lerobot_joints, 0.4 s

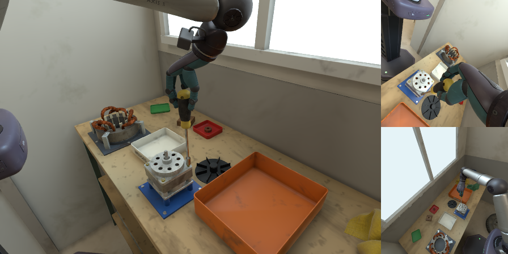R joints 38 50 5 57 20 102 -139, 508 -249 1134, 0 -1 -100, -25 97 -1, 26, tips 15 25 125, 24 66 125, 7 68 125, -10 43 56, -22 42 51. Torso joints 800. Base. Camera 221 -652 1360, 51 69 -51, 78 -62 -5
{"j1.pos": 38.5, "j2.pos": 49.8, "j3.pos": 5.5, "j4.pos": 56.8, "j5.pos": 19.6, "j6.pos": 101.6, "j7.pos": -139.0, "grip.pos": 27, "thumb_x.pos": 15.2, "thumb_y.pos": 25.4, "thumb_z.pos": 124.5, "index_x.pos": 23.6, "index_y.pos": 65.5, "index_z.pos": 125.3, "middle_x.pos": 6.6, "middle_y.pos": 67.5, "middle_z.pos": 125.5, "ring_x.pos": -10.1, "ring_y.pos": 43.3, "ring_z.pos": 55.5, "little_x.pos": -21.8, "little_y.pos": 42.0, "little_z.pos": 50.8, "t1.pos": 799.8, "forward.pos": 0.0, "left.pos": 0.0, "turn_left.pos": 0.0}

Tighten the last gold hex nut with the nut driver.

{"j1.pos": 38.4, "j2.pos": 49.7, "j3.pos": 5.6, "j4.pos": 57.4, "j5.pos": 19.6, "j6.pos": 101.0, "j7.pos": -139.0, "grip.pos": 12, "thumb_x.pos": 16.8, "thumb_y.pos": 42.9, "thumb_z.pos": 120.0, "index_x.pos": 22.4, "index_y.pos": 57.5, "index_z.pos": 123.2, "middle_x.pos": 6.0, "middle_y.pos": 57.7, "middle_z.pos": 122.4, "ring_x.pos": -10.2, "ring_y.pos": 43.5, "ring_z.pos": 55.3, "little_x.pos": -21.4, "little_y.pos": 41.9, "little_z.pos": 50.8, "t1.pos": 799.8, "forward.pos": 0.0, "left.pos": 0.0, "turn_left.pos": 0.0}
